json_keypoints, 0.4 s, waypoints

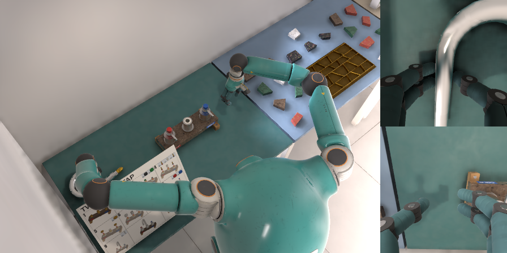R 537 -53 167, 1 0 -100, -46 89 0, 39, tips 0 -29 146, 12 28 147, -12 27 147. L 335 600 18, 1 0 -100, 87 49 0, 21, tips 0 21 146, 12 -17 147, -12 -18 147. Base. Camera -382 400 1545, 51 -14 -85, -26 -97 1
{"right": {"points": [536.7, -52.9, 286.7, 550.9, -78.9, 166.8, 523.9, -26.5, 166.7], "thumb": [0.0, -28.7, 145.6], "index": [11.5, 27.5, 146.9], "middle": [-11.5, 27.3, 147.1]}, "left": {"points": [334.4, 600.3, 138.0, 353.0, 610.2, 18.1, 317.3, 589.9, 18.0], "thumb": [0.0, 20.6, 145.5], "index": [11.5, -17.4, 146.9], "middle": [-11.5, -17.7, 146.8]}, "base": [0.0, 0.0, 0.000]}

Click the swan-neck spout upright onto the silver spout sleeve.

{"right": {"points": [536.7, -69.0, 271.5, 550.7, -95.6, 151.6, 523.4, -42.6, 151.5], "thumb": [0.0, -28.5, 145.6], "index": [11.5, 27.4, 146.8], "middle": [-11.5, 27.5, 147.1]}, "left": {"points": [334.4, 600.7, 137.6, 344.5, 605.8, 17.6, 325.6, 595.1, 17.5], "thumb": [0.0, -19.4, 119.4], "index": [11.5, 14.4, 129.7], "middle": [-11.5, 14.6, 129.6]}, "base": [-0.1, 0.2, 0.000]}
